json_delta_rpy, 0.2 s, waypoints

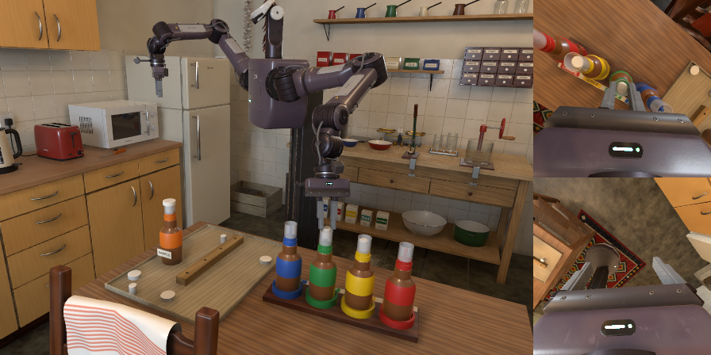R 488 -337 495, 0 0 -100, 0 -100 0, 110. L 154 710 243, 11 34 -93, 96 -29 0, 21. Base. Camera 613 1502 646, -33 -90 -29, -94 33 3

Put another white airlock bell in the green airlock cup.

{"right": {"position": {"x": -0.1, "y": -0.1, "z": 0.1}, "rotation": {"roll": 0.0, "pitch": -0.1, "yaw": 0.0}}, "left": {"position": {"x": -0.1, "y": 0.1, "z": 0.1}, "grip": 0.31}, "base": {"forward": 0.2, "left": 0.0, "turn_left": 0.0}}
